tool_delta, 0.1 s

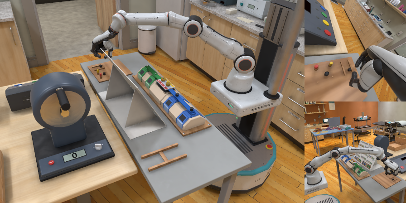R -300 756 1501, 1 100 -1, -95 1 31, 8, tips 24 46 155, 25 88 157, 9 62 105, -14 58 93, -31 56 84. Base. Camera 825, 1 59 81, 100 -2 0

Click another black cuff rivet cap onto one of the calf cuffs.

R495513510499500500501t500500500i500499500m500500500r500500500l501500500 B500500500
